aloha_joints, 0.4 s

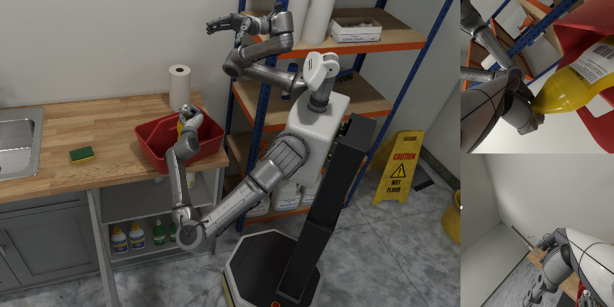R joints 87 16 -11 142 43 -115 134, 427 48 1032, 19 97 -17, 98 -18 6, 104, tips 9 -10 133, 25 112 135, 7 113 135, -11 113 131. L joints 25 49 -27 119 -76 18 48, 570 76 666, 90 -42 6, 43 90 -8, 0, tips 17 -40 131, 19 -58 133, 7 -49 67, -11 -47 60. Torso joints 787. Camera -78 1084 1541, 28 -68 -68, -89 -46 9
[0.428, 0.849, -0.479, 2.084, -1.322, 0.310, 0.842, 0.00, 0.017, -0.040, 0.131, 0.019, -0.058, 0.133, 0.007, -0.049, 0.067, -0.011, -0.047, 0.060, 1.518, 0.283, -0.197, 2.477, 0.742, -2.010, 2.342, 1.00, 0.009, -0.010, 0.133, 0.025, 0.112, 0.135, 0.007, 0.113, 0.135, -0.011, 0.113, 0.131, 0.787]

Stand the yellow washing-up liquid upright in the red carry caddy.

[0.270, 0.691, -0.444, 2.013, -1.246, 0.402, 0.548, 0.00, 0.015, -0.053, 0.126, 0.019, -0.051, 0.131, 0.007, -0.049, 0.068, -0.011, -0.047, 0.060, 1.519, 0.283, -0.199, 2.478, 0.740, -2.011, 2.343, 1.00, 0.009, -0.010, 0.133, 0.025, 0.112, 0.135, 0.007, 0.113, 0.135, -0.011, 0.113, 0.131, 0.787]
